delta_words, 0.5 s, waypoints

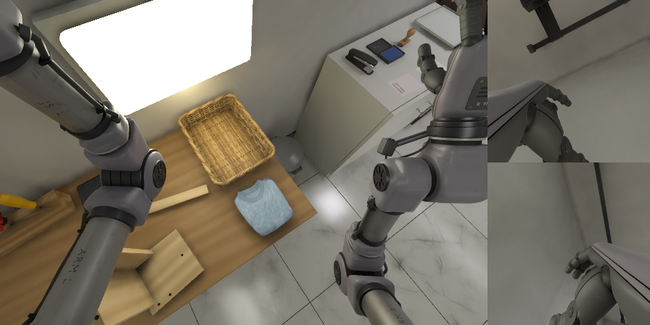R 286 198 305, 5 1 100, -14 -99 2, 68, tips 14 5 124, 24 88 126, 5 88 125, -14 88 121, -37 89 109. L -317 -93 273, -34 -34 87, -5 94 35, 60, tips 15 4 125, 25 -99 126, 5 -43 74, -11 -40 66, -27 -37 60. Base. Head 0 66. Camera 1528, 0 91 41, 100 0 0

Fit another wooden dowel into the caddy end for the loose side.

R right 0 open 1t500500500i500499500m500500500r500500500l500500501 L left 38 up 4 near 80 tipaway 8 cw 3 tipleft 6 close 28t500480484i498520486m500500500r500501500l500500500 B500500500
